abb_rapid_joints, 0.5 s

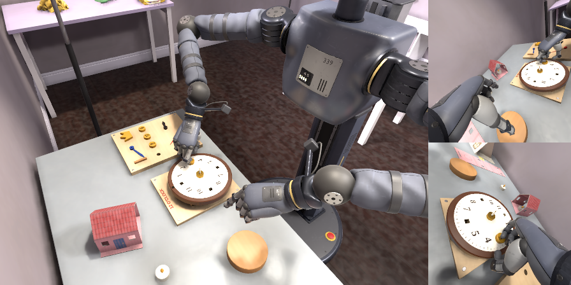R joints 72 60 -101 123 39 -43 48, 455 -158 35, 2 2 -100, 82 58 3, 16, tips 17 24 106, 18 67 105, 7 43 74, -10 40 66, -21 39 59. L joints 93 67 -105 120 82 -31 21, 485 162 155, -1 -28 -96, -79 60 -16, 65, tips 15 7 124, 15 -102 125, 6 -44 74, -10 -40 66, -22 -39 59. Torso joints 655. Base. Camera 787 428 726, -43 -60 -68, -82 57 1
T_ROB_R: MoveAbsJ [72.5,59.7,-100.7,122.9,39.1,-43.2,47.9], vmax, fine, tool0;
T_ROB_R: g_MoveTo 16.1;
T_ROB_R: Set_thumb [16.7,24.2,106.0];
T_ROB_R: Set_index [17.6,67.3,104.9];
T_ROB_R: Set_middle [6.5,43.1,73.6];
T_ROB_R: Set_ring [-9.9,40.2,66.0];
T_ROB_R: Set_little [-21.2,39.5,59.4];
T_ROB_L: MoveAbsJ [93.0,66.7,-104.6,119.7,82.4,-31.3,21.3], vmax, fine, tool0;
T_ROB_L: g_MoveTo 65.2;
T_ROB_L: Set_thumb [15.0,7.5,124.4];
T_ROB_L: Set_index [15.1,-101.6,125.0];
T_ROB_L: Set_middle [6.1,-43.8,74.3];
T_ROB_L: Set_ring [-10.2,-40.0,65.9];
T_ROB_L: Set_little [-21.7,-39.4,59.4];
Set_torso [654.8];
Set_base [0.0,0.0,0.0];

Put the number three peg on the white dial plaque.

T_ROB_R: MoveAbsJ [78.2,62.2,-103.3,123.0,46.7,-43.0,42.8], vmax, fine, tool0;
T_ROB_R: g_MoveTo 24.8;
T_ROB_R: Set_thumb [16.7,21.2,106.0];
T_ROB_R: Set_index [15.3,78.0,112.4];
T_ROB_R: Set_middle [6.5,43.8,73.1];
T_ROB_R: Set_ring [-9.9,40.0,65.9];
T_ROB_R: Set_little [-20.9,39.5,59.5];
T_ROB_L: MoveAbsJ [93.2,66.7,-104.4,119.8,82.5,-31.6,21.4], vmax, fine, tool0;
T_ROB_L: g_MoveTo 65.5;
T_ROB_L: Set_thumb [14.9,7.6,124.8];
T_ROB_L: Set_index [15.0,-101.7,125.0];
T_ROB_L: Set_middle [6.1,-43.8,74.2];
T_ROB_L: Set_ring [-10.2,-40.0,65.8];
T_ROB_L: Set_little [-21.4,-39.5,59.4];
Set_torso [653.0];
Set_base [0.1,0.0,0.0];
